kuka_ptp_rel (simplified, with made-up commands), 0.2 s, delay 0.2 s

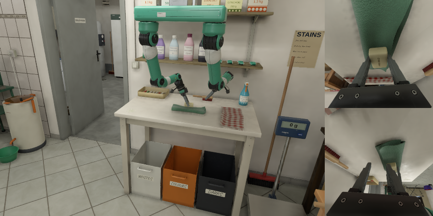R joints 15 18 82 -143 100 94, 384 -157 120, 13 57 -81, -97 23 0, 46. L joints -19 11 83 -158 80 121, 333 -9 58, 10 -43 -90, 97 23 0, 47. Torso joints 519. Base. Camera -1289 -367 666, 88 32 -37, 35 -94 2

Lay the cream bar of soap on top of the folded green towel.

R: PTP_REL {A1 0.00, A2 -0.06, A3 0.06, A4 0.00, A5 0.02, A6 0.01}
L: PTP_REL {A1 0.03, A2 0.11, A3 -1.36, A4 0.15, A5 -1.13, A6 -0.52}
L: GRIP(29.3)
